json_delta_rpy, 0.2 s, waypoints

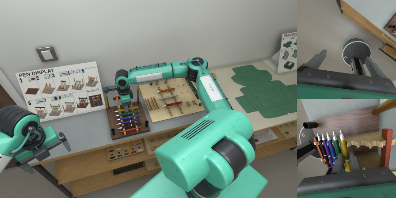R 608 -125 96, -15 6 -99, 91 -37 -16, 18. L 426 283 330, 0 0 -100, 0 -100 0, 110. Camera 45 201 915, 50 -44 -75, -63 -78 4

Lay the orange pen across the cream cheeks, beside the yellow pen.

{"right": {"position": {"x": -1.0, "y": -0.3, "z": 17.1}, "rotation": {"roll": -0.1, "pitch": -0.1, "yaw": 0.0}}, "left": {"position": {"x": -0.2, "y": 0.0, "z": 0.1}}}
